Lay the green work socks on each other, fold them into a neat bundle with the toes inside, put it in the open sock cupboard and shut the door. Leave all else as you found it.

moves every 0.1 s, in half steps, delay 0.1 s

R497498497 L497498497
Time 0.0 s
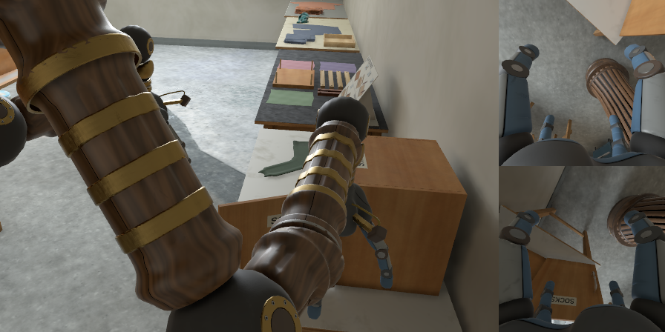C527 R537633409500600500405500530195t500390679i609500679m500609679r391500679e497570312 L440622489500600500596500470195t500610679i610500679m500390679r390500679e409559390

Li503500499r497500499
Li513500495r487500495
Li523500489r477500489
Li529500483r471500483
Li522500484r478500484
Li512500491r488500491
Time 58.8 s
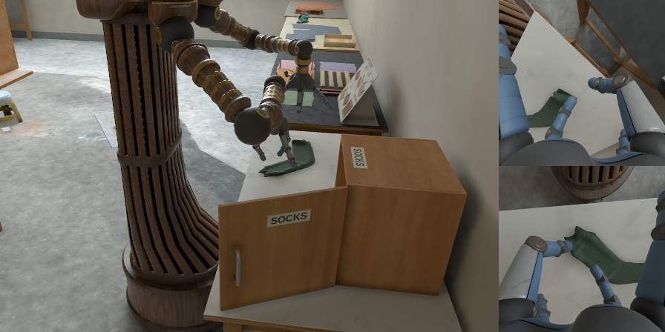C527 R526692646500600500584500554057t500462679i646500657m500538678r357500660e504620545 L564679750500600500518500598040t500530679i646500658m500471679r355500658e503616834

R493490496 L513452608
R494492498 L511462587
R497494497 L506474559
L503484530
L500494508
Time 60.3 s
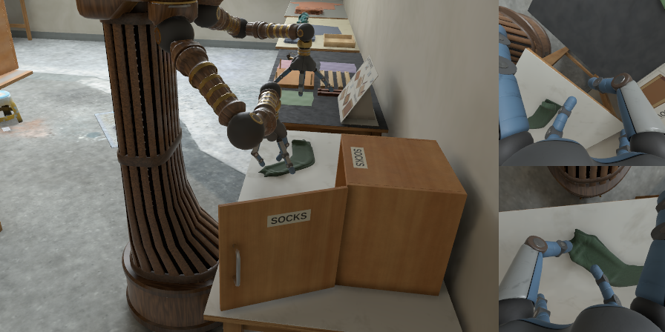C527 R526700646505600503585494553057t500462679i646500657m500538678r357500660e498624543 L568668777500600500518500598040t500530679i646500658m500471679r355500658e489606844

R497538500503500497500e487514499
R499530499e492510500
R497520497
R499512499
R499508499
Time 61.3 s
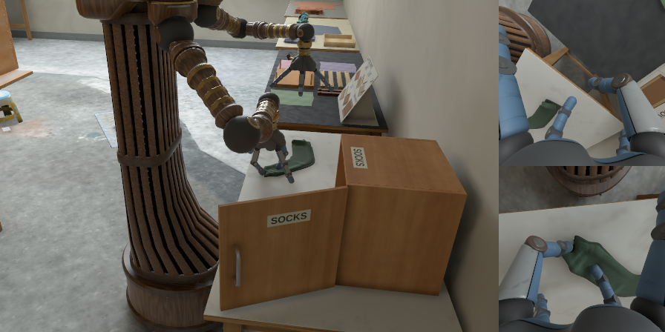C527 R526707646505600503585494553055t500463678i646500657m500537679r358500661e497626543 L568668777500600500518500598040t500530679i646500658m500471679r355500658e489606844

R504506501t500504500m500496500
R506506502t500504500m500495500
R506506502t500504500
R506504502t500503501m500495500
R504504501t500503501m500496500
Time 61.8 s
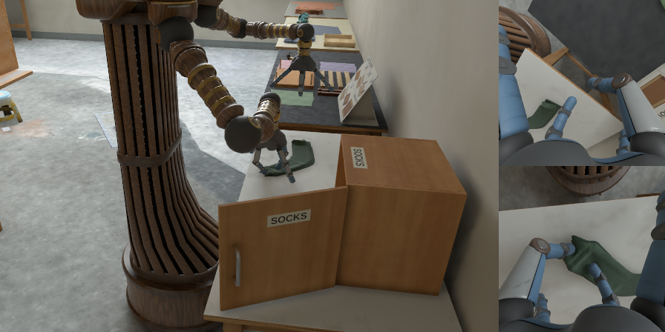C527 R527708647505600503585494553042t500469678i646500657m500531679r358500661e498626544 L568668777500600500518500598040t500530679i646500658m500471679r355500658e489606844

R504504501t500504500m500496500
R504504501t500504500m500495500
R503504503t500504500
R503504503t500503500m500496500
R504504501t500503501m500495500
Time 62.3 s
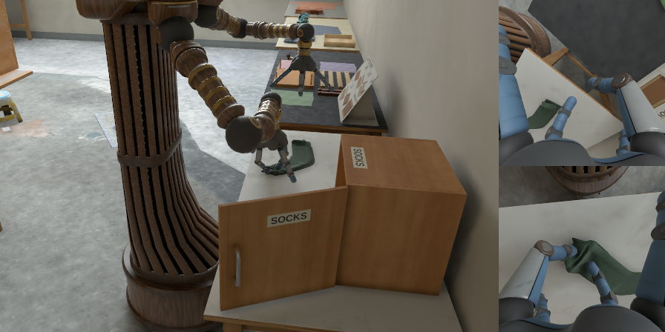C527 R528708647506600504585493553031t500475678i646500657m500526679r358500661e498627544 L568668777500600500518500598040t500530679i646500658m500471679r355500658e489606844

R504502501t500503501
R504502501t500503501m500496501
Rt500505500m500495500
R501504501t500505500m500495500
R503504503t500505500m499495500
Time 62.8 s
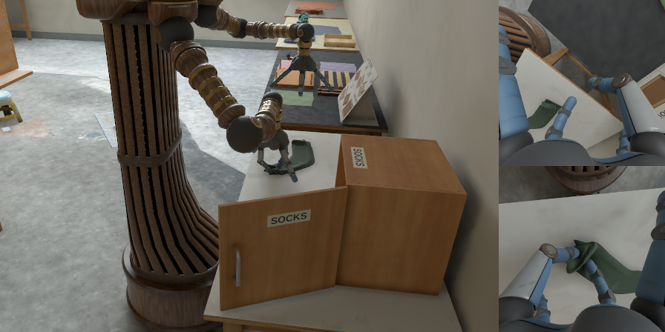C527 R529707648506600504585493553018t500481679i646500657m501519679r358500661e499627545 L568668777500600500518500598040t500530679i646500658m500471679r355500658e489606844

Rt500504500m499495500
R500502500t500505500m500496500
R500502500t500505500m500495500
Rt500505500m500495500
Rt500505500m500501500
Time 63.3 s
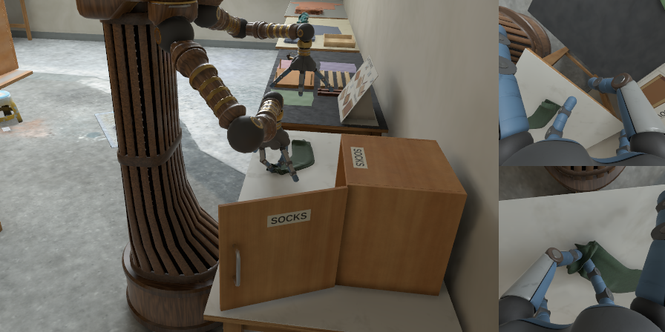C527 R530707649507600504585492553005t500487679i646500657m500513679r358500661e499627546 L568668777500600500518500598040t500530679i646500658m500471679r355500658e489606844

R497504497t500507499
Rt500508499
Rm500499500
Rt500511492i498500502m500483491r498500498
Rt500520486i496500504m500469481r502500501
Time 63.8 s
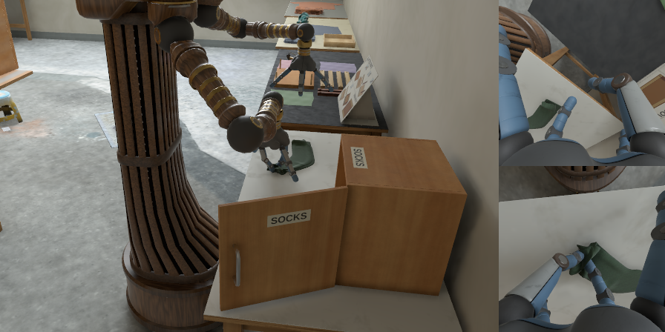C527 R530707649507600504585492553003t500493680i645500657m500515680r358500661e499627545 L568668777500600500518500598040t500530679i646500658m500471679r355500658e489606844

Rt500527480i493500506m500461472r506500504
R499502499i492500506r506500505
R500492500497498503500i492500506m500463473r504500503
R504480504495494509500i492500506r502500501
R513464509490490515500i492500505r502500501
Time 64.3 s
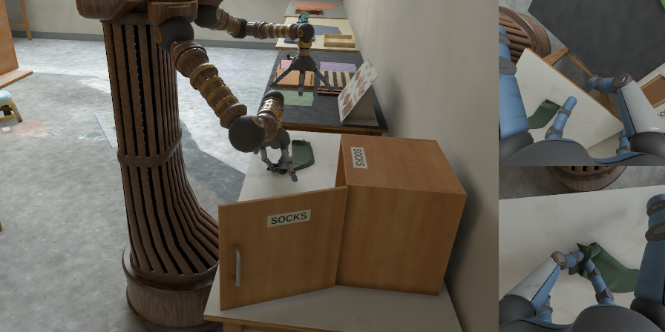C527 R531706649504600502584496555002t500492680i635500666m500513679r370500670e502626547 L568668777500600500518500598040t500530679i646500658m500471679r355500658e489606844

R522452517487486518500i492500505
R534450525487484518500i492500505
R542458532488484513500i492500505
R546472538491484510500i491500505r496500497
R547486544491484510500i491500504e567474573
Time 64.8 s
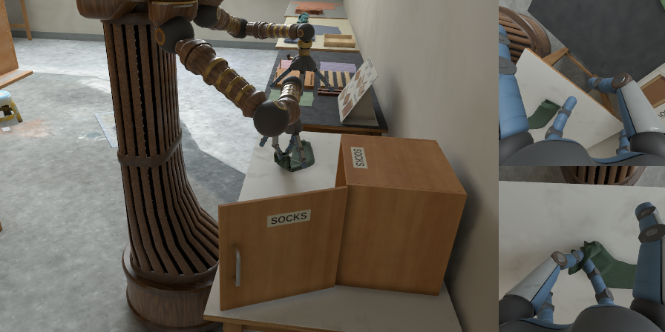C527 R539695655491599492575512565001t500492680i623500673m499513679r375500674e518619558 L568668777500600500518500598040t500530679i646500658m500471679r355500658e489606844

R545502546491484510500
R541514547491484508500
R532524542492484506500
R525530535492486506500i499500501
R516534525493488505500
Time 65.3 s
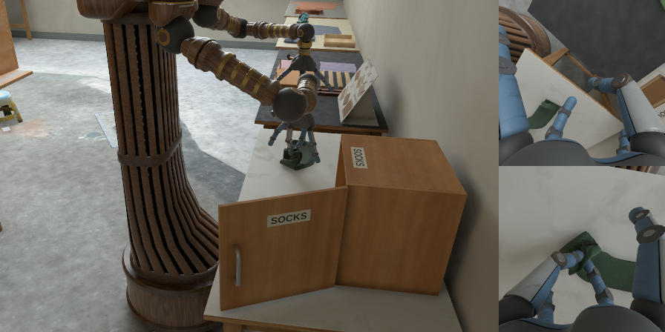C527 R551699668483596480562526574001t500492680i616500677m499513679r377500675e534616582 L568668777500600500518500598040t500530679i646500658m500471679r355500658e489606844

R509534514495488503500
R505526507496492502500
R501516501497496500500
R500506500
R499502499500498500500
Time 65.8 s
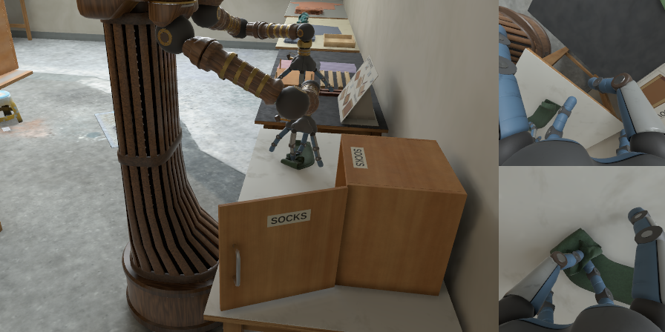C527 R553705670482595475556531577001t500492680i615500677m499513679r377500675e536618589 L568668777500600500518500598040t500530679i646500658m500471679r355500658e489606844

hold
hold
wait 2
R499498499501500499500t500527481i501500499m501465474
R499496499504500496500t500513489i509500495m501479485r491500494
R499496499508500494500t500490497i520500489m501504496r483500488e496496483
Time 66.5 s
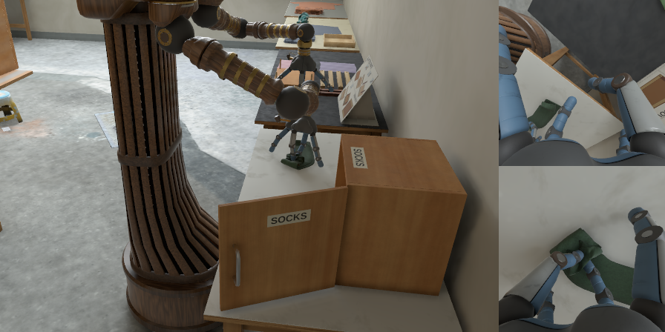C527 R553705670483595476556530577002t500491680i616500677m499513679r377500675e536618589 L568668777500600500518500598040t500530679i646500658m500471679r355500658e489606844

R497496497511500494500t500478500i522500487m501521501r476500482
R499496499512500492500t500479500i516500489m501525502r481500485
R499496499512500492500t500481501i513500490
R497496500514500491500t500492500m500508501
R499496501512500489500m500501501
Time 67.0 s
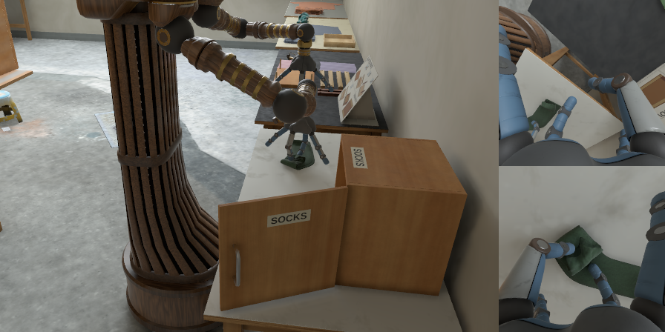C527 R553704671490599487558516580051t500465679i645500659m500535678r356500660e533618581 L568668777500600500518500598040t500530679i646500658m500471679r355500658e489606844

R505496507514500491500t500501500
R509496516514500491500t500501500
R515496522514500491500
R517496526515500489500
R520496529515500489500e496506496
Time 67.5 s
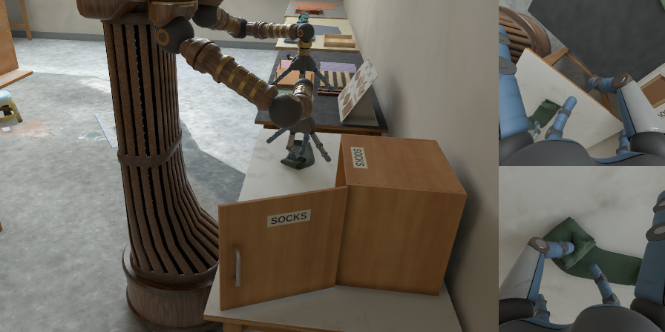C527 R557704676500600499559501581050t500465679i646500658m500535679r356500660e529621577 L568668777500600500518500598040t500530679i646500658m500471679r355500658e489606844

R519498530515500489500e496506499
R520496529515500489500e493510499
R519492527514500491500e496510502
R516480525505500497500e509496514
R513468522496500502500e524482530
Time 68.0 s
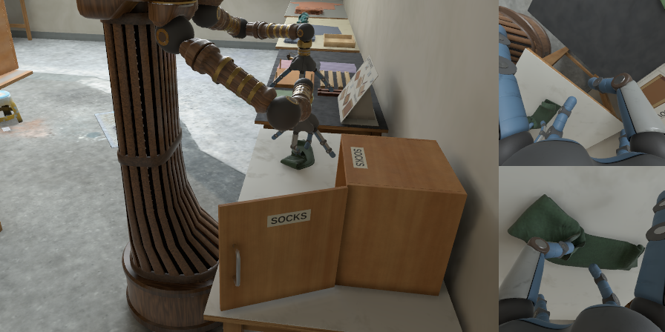C527 R562702684507599510558488580050t500465679i646500658m500535679r356500660e529622577 L568668777500600500518500598040t500530679i646500658m500471679r355500658e489606844

R510456522488496508500e540466549
R506452527485488511500e546458562
R503462545488476508500
R501478559493466502500
R500488567497458500500
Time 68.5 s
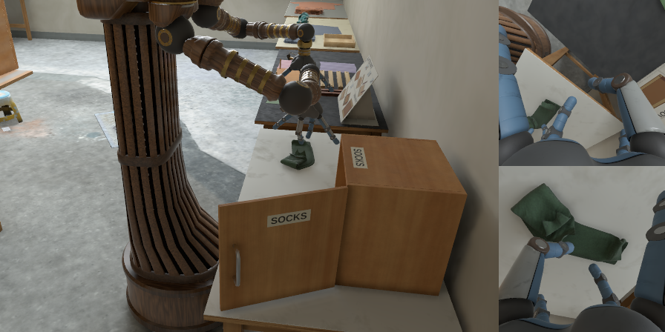C527 R565692695500600500544500590050t500465679i646500658m500535679r356500660e540613594 L568668777500600500518500598040t500530679i646500658m500471679r355500658e489606844

R498490568500456500500
R500492569501458499500e520482571
R500492567501462499500e518478567
R499492550500470500500
R498494530501480499500
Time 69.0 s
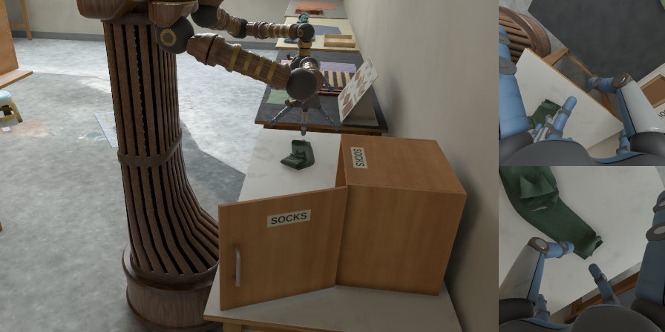C527 R565690712500600499511501599050t500465679i646500658m500535679r356500660e545608609 L568668777500600500518500598040t500530679i646500658m500471679r355500658e489606844

R499496513503490500500
R499498501
hold
hold
R496508499499500499500
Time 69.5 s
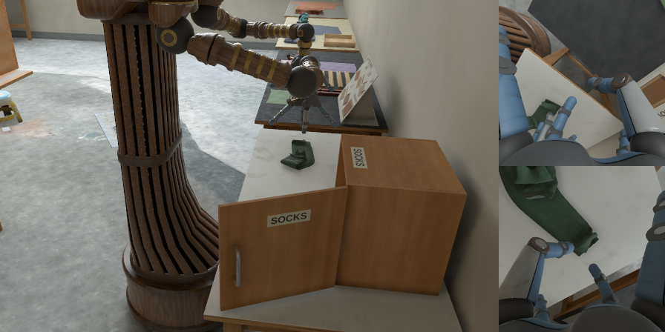C527 R566690715500600500504500600050t500465679i646500658m500535679r356500660e546607613 L568668777500600500518500598040t500530679i646500658m500471679r355500658e489606844

R496520499496500499500
R497538497493500499500
R497550497492502500500
R497550497492502500500e496514531
R497544497493500499500
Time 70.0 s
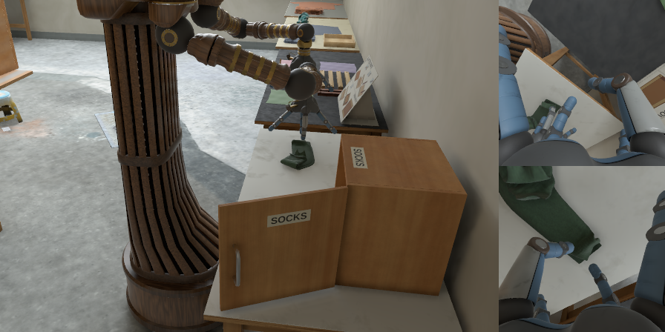C527 R565701714499600493505507600050t500465679i646500658m500535679r356500660e545611618 L568668777500600500518500598040t500530679i646500658m500471679r355500658e489606844

R499536499
R496530499
R497520497
R499512499
hold
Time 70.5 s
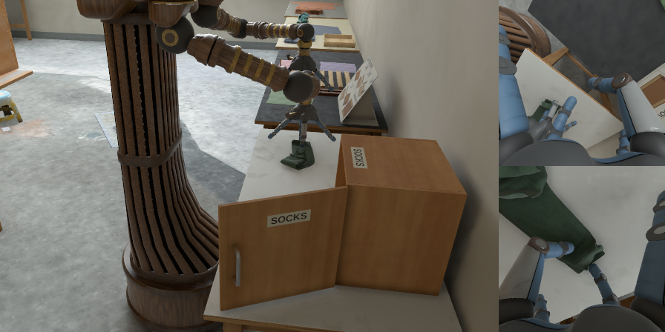C527 R565707715500600492504508600049t500465679i646500658m500533678r356500660e544614620 L568668777500600500518500598040t500530679i646500658m500471679r355500658e489606844

R498506496m500502501
hold
Rm500503502
Rt500502500m500501501r498500498
R497504495t500505500m500498501
R497504492
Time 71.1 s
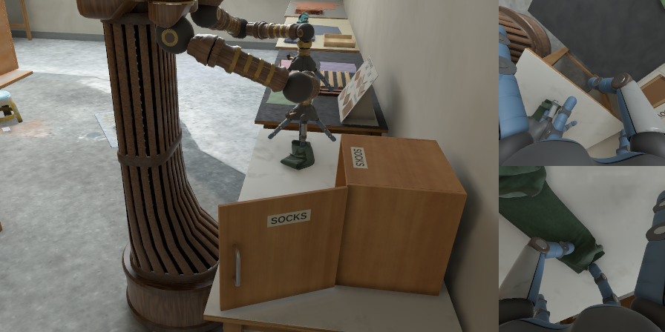C527 R565708715500600493504507600046t500467679i646500658m500533678r357500660e543614620 L568668777500600500518500598040t500530679i646500658m500471679r355500658e489606844

R497504492t500505500
R497504492t500505500m500498501
R498504490t500505500m500498501
R498504490t500505500m500497501
R497504492t500505500
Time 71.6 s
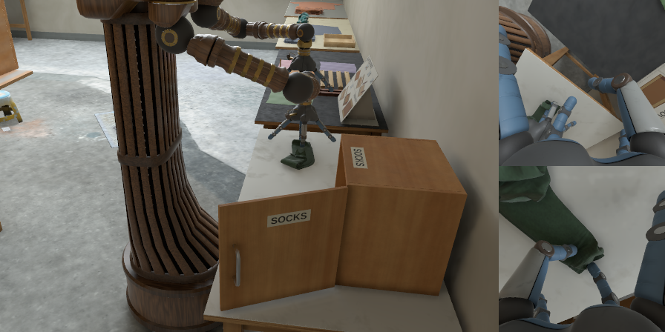C527 R565708713500600493504507600035t500474679i646500658m500529678r357500660e543614619 L568668777500600500518500598040t500530679i646500658m500471679r355500658e489606844

R497504492t500505500m500497501
R498504490t500505500m500497501
R498504490t500505500m500497501
R498504490t500505500m500497501
R497504492t500505500m500496501
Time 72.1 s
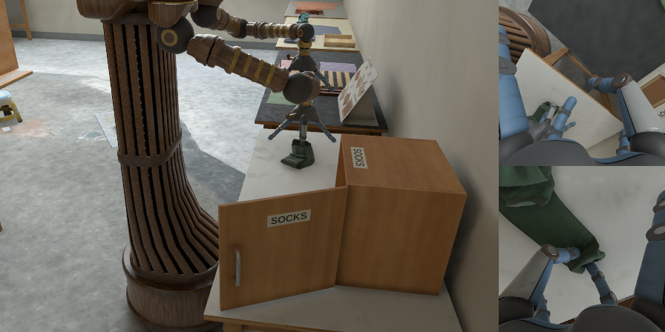C527 R565708712500600492504508600023t500482679i646500658m500524678r357500660e543614618 L568668777500600500518500598040t500530679i646500658m500471679r355500658e489606844

R497504492t500505500m500496501
R497504492t500505500m500496500
R497504492t500505500m500495500
R497504492t500505500m500495500
R498504493t500500499m500495500
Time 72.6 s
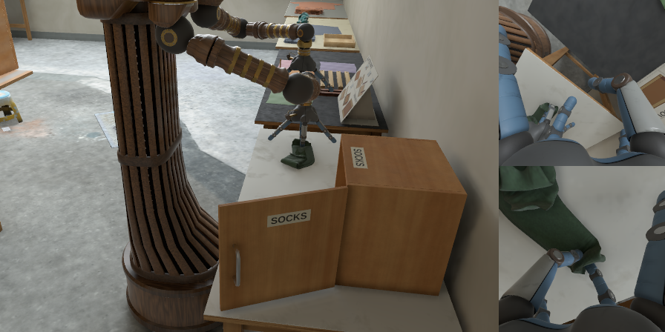C527 R565707710500600492504508600010t500489679i646500658m500518679r357500660e543614616 L568668777500600500518500598040t500530679i646500658m500471679r355500658e489606844

R498504493m500494500
R497504495t500498500m499494500
Rm499494499
Rm500494499
Rm500493499
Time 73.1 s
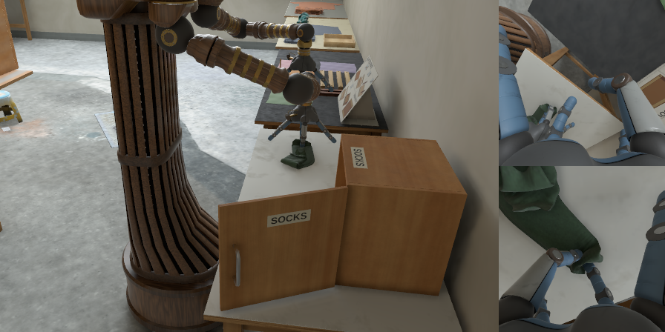C527 R565707710500600492504508600005t500488679i646500658m500512680r357500660e543614616 L568668777500600500518500598040t500530679i646500658m500471679r355500658e489606844

Rt500506497i499500501m500491495
Rt500516491i496500504m500478486r501500500
Rt500525484i493500506m500466474r504500504
Rt500526482i491500507m500463471r507500506
Ri491500507r507500505
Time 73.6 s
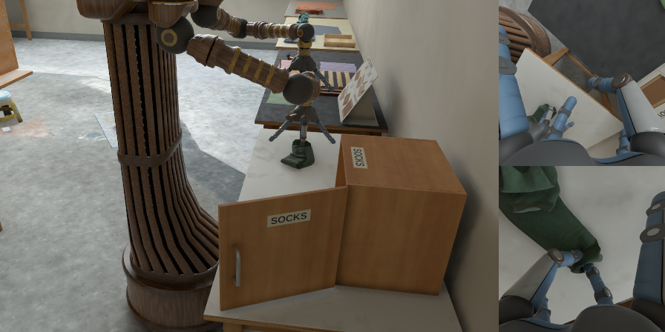C527 R565708710500600492504508600001t500489679i640500663m500510679r361500664e543614616 L568668777500600500518500598040t500530679i646500658m500471679r355500658e489606844

R497498495503502500500i494500504r507500505
R498486490506504500500i497500502m500464472r507500505
R499466483511508499500r507500504e501490463
R499446477517514499500
R498438466518516498500t500525483i502500498r503500502
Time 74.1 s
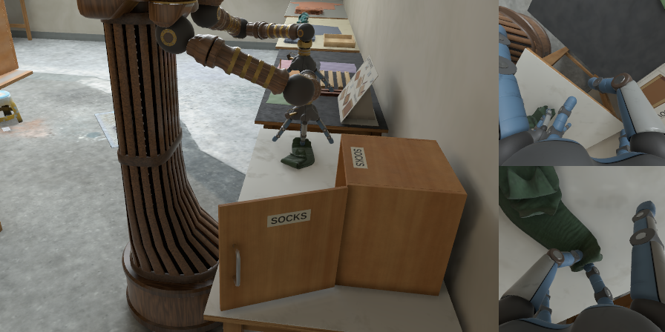C527 R565703708500600498509502600001t500490679i627500673m501510679r373500672e543614610 L568668777500600500518500598040t500530679i646500658m500471679r355500658e489606844

R496440456517518499500r506500503
R496448448514518499500r505500503
R494458438511518499500r503500501e478494419
R488470433510518498500r503500501
R483482429510520498500
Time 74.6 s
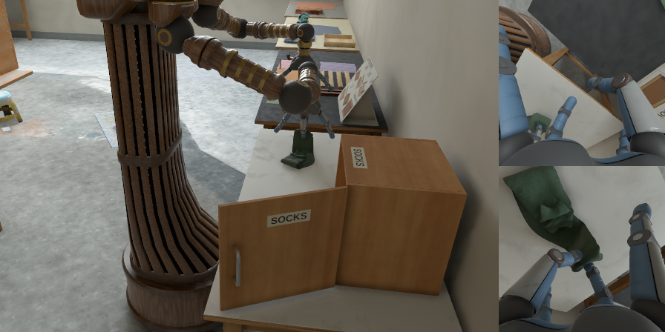C527 R564689695504599512526488596001t500490679i623500675m501511679r379500675e538612587 L568668777500600500518500598040t500530679i646500658m500471679r355500658e489606844

R476494431510520498500r504500502
R472506432508518497500r504500502
R467520438508518497500e445526430
R466528445508518497500e441530437
R469534456508518497500e443534450
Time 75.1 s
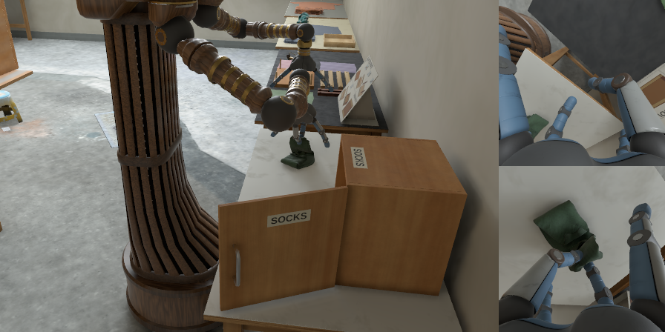C527 R556691676511597520543477587001t500490678i623500675m501511679r384500677e520620561 L568668777500600500518500598040t500530679i646500658m500471679r355500658e489606844

R475538467507516498500
R483538477505514497500
R488538484507512495500
R489534488505510497500
R492524491504506498500
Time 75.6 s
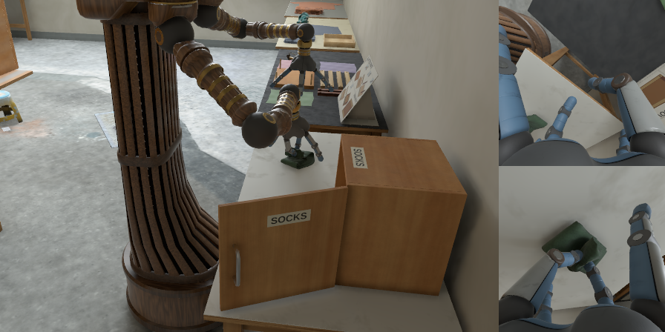C527 R553701671516596525553470580001t500490678i623500675m501511679r384500677e510627555 L568668777500600500518500598040t500530679i646500658m500471679r355500658e489606844

R496512496501504499500
R497506497
hold
hold
hold
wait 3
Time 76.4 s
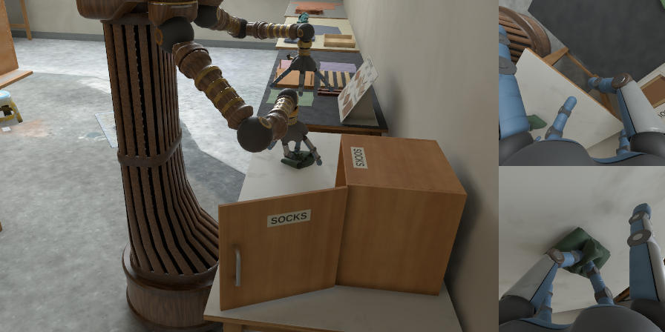C527 R552703670518595525555470578001t500490678i623500675m501511679r384500677e506630554 L568668777500600500518500598040t500530679i646500658m500471679r355500658e489606844

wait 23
Rt500520486i508500495m499469476r498500499
R497498497496500502500t500501495m499491490r486500492
R497498497493500505500t500479501i516500489m499519498r480500489
R499496499491500508500t500475501i519500485m499527500r475500483
R499496499488500508500t500475501i515500488m499533503r485500489
R499496499488500508500t500486500i509500492m499518502r494500495
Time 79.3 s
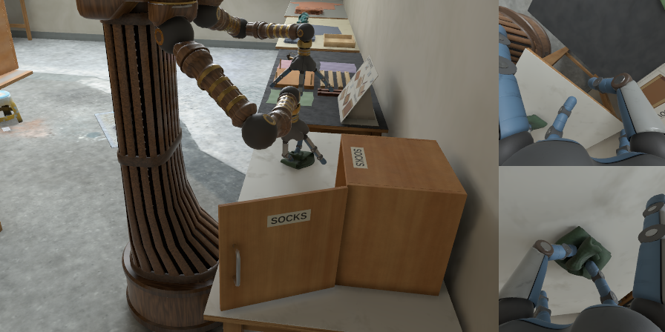C527 R552703670514597519556476580040t500469678i640500663m501529677r361500664e510629556 L568668777500600500518500598040t500530679i646500658m500471679r355500658e489606844

R497496500488500508500t500494501m500506501r495500496
R496496496488500508500r495500496
R492496491488500508500t500502499m500497499
R488496484486500509500t500507498i495500504m500492497r501500501
R483496477486500509500t500507498i492500506m500490497r506500505e520480510
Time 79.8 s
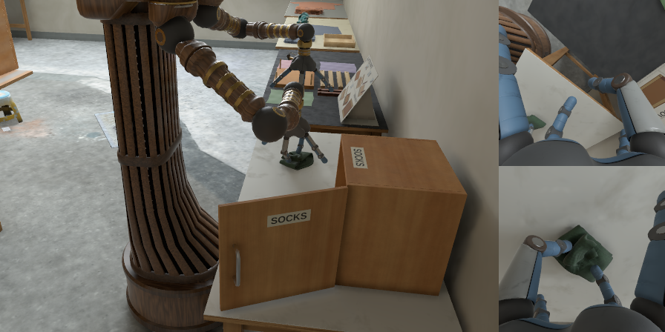C527 R550702667505600506557492582055t500463678i645500658m500537677r356500660e518625563 L568668777500600500518500598040t500530679i646500658m500471679r355500658e489606844

R480496471486500509500i492500506m500494498r509500507
R478496470486500509500t500501500i492500506m500498500r509500507
R478498470485500511500t500493502i506500496m500508503r493500493
R477498469485500511500t500493502
R477496469486500509500i508500494
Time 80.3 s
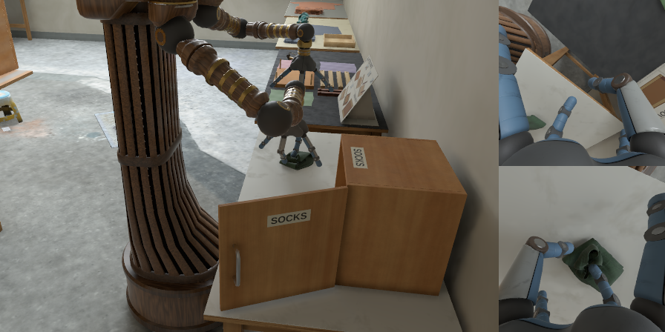C527 R544702659496600493557508582056t500462678i643500660m500537678r358500661e521621564 L568668777500600500518500598040t500530679i646500658m500471679r355500658e489606844

R480488471492500506500
R483478477r499500499
R491462484507500495500
R498450496515500489500i502500498r500500501e479482460
R515450519515500489500
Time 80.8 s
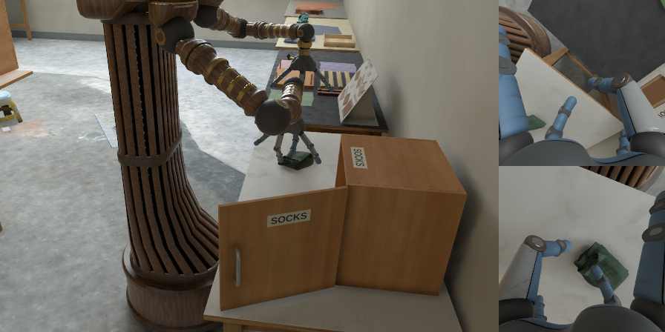C527 R541695655496600494557507582060t500460679i644500659m500539679r355500657e519619559 L568668777500600500518500598040t500530679i646500658m500471679r355500658e489606844

R534458541511500494500r500500501
R550468558
R555476565
R541482553r499500499
R526486531r498500498
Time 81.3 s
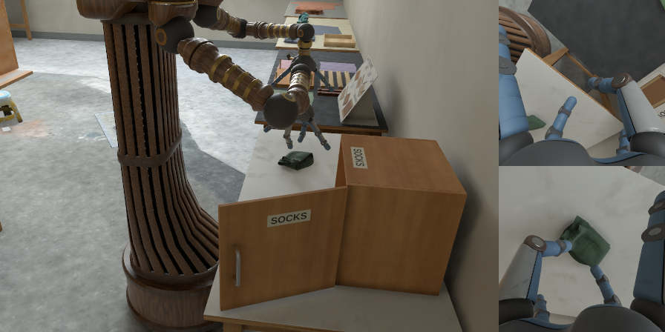C527 R553686668499600500557500582060t500460679i644500659m500539679r356500659e525616566 L568668777500600500518500598040t500530679i646500658m500471679r355500658e489606844

R511492512
hold
Rr497500497
hold
Rm500501500
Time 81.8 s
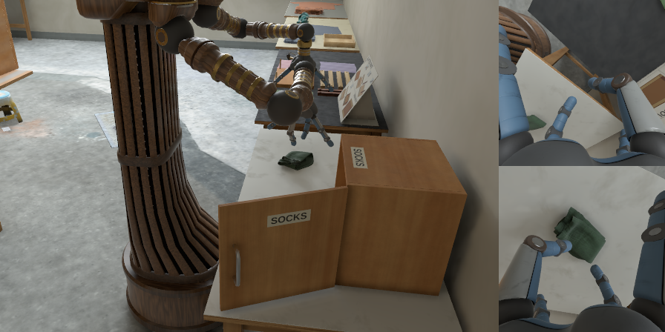C527 R556685671500600500557500582060t500460679i644500659m500539679r356500660e529615570 L568668777500600500518500598040t500530679i646500658m500471679r355500658e489606844

Rt500490503i498500501m500510503r502500501
Rt500471506i486500510m500533506r513500510
Rt500450504i475500515m500550503r524500515
Rt500444496i474500513m500557496r526500513
Rt500463494i482500507m500540494r519500508
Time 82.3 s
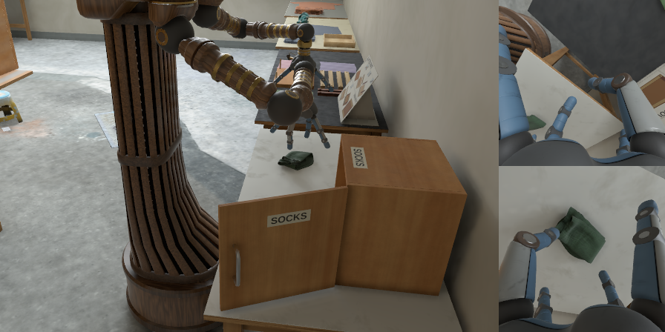C527 R556685671500600500557500582160t500409684i618500676m500589684r381500676e528615570 L568668777500600500518500598040t500530679i646500658m500471679r355500658e489606844

Rt500482496i491500503r509500503
Rt500492498i497500501
hold
Rt500499499
R497500497t500507500i497500500m500497500r503500500
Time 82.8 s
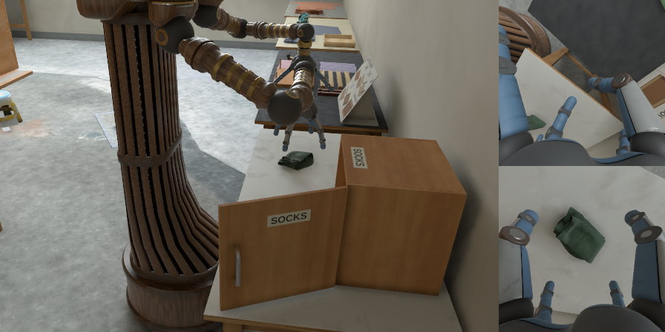C527 R556685671500600500557500582195t500389679i610500679m500609679r390500679e528615570 L568668777500600500518500598040t500530679i646500658m500471679r355500658e489606844

R497508497t500513500i491500500m500492500r509500500e501496501
R497518497t500512500i488500500m500488500r512500500
R497534497t500509500i489500500m500489500r511500500
R494548495t500499501i497500501m500497501r503500501
R495552493t500508502i484500503m500485503r515500503
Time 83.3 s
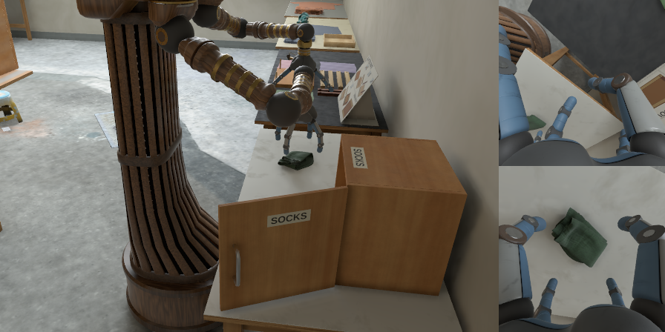C527 R555692670500600500557500582173t500404679i596500679m500596679r403500679e527618570 L568668777500600500518500598040t500530679i646500658m500471679r355500658e489606844

R497550495t500498499i498500499m500498499r503500499
R497546495t500501498r500500498
R497538497t500502500i497500500m500498500r502500500
R499534499t500516501i480500501m500480501r520500501e499510504
R499528499t500501500i503500499m500502499r498500499
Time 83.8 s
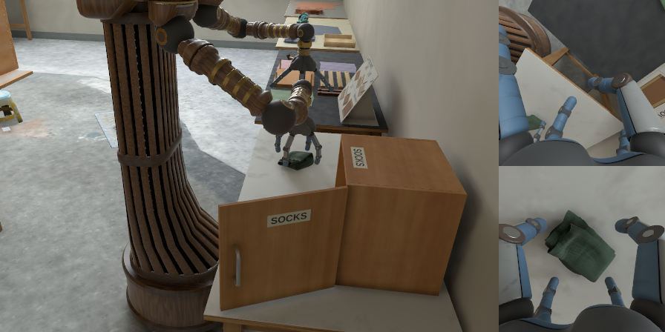C527 R555704670499600500557500582163t500407679i589500680m500590680r410500680e524623570 L568668777500600500518500598040t500530679i646500658m500471679r355500658e489606844

R499520499t500495499
R497514497
hold
Ri501500500m500502500
R499500499
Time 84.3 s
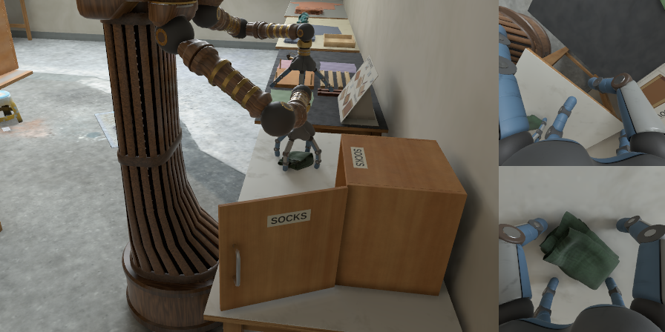C527 R555708670500600500557500582167t500406679i594500678m500593679r407500679e524624571 L568668777500600500518500598040t500530679i646500658m500471679r355500658e489606844

R499500499500500500500r499500500
hold
Rt500504500i496500500m500497500r504500500
Rt500510500i491500500m500491500r510500500
Rt500512500i487500500m500487500r513500500
Ri487500500m500487500r514500500
Rt500505500i487500500m500487500r514500500
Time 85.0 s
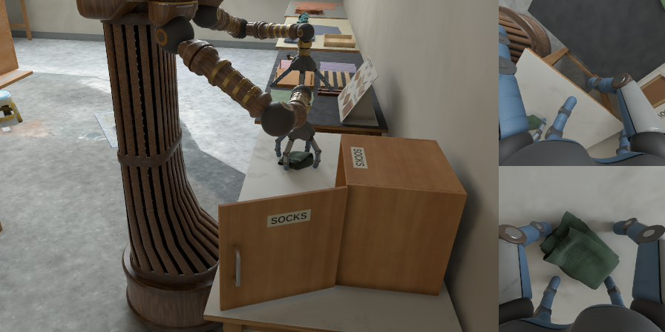C527 R555708670500600500557500582148t500417679i585500678m500585678r416500678e524624571 L568668777500600500518500598040t500530679i646500658m500471679r355500658e489606844

Rt500504500i487500500m500487500r513500500
Rt500505500i487500501m500487501r513500501
Rt500507500i487500501m500487501r513500501
Rt500508500i488500500m500488500r512500500
Rt500509500i488500500m500488500r512500500
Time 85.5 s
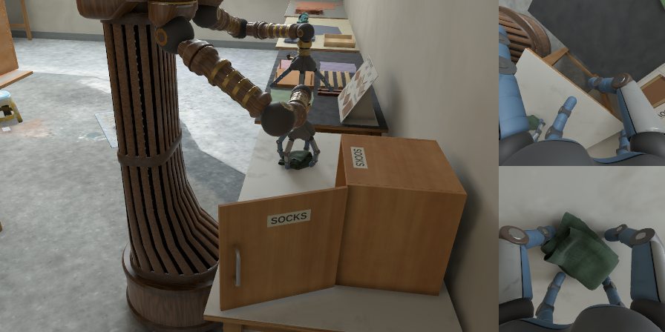C527 R555708670500600500557500582119t500427679i566500679m500565679r436500679e524624571 L568668777500600500518500598040t500530679i646500658m500471679r355500658e489606844

Rt500511500i488500500m500488500r512500500
Rt500512500i488500500m500488500r512500500
Rt500512500i488500500m500488500r512500500
Rt500512500i488500500m500488500r512500500
Rt500512500i490500500m500494500r505500500
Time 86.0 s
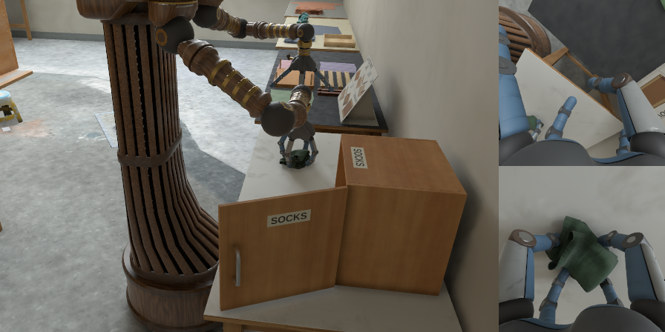C527 R555708670500600500557500582089t500443679i551500679m500551679r451500679e524624571 L568668777500600500518500598040t500530679i646500658m500471679r355500658e489606844

Rt500512500i495500500m500494500r505500500
Rt500501499i497500499m500496499r503500499
Rt500503499i492500498m500490498r510500498
Rt500505498i489500497m500487497r512500497
hold
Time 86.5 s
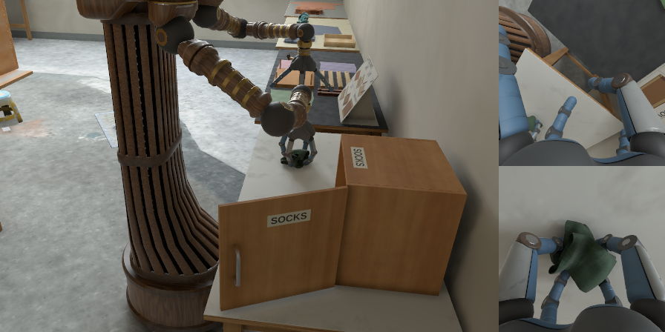C527 R555708669500600500557500582065t500454678i539500677m500539678r463500677e524624571 L568668777500600500518500598040t500530679i646500658m500471679r355500658e489606844

Ri494500498r506500498
Rt500503500i495500499m500496499r504500499
hold
Rt500503500r503500500
Rt500502500i498500500r502500500
R499498499t500500501i501500501m500501501r499500501
R498490496
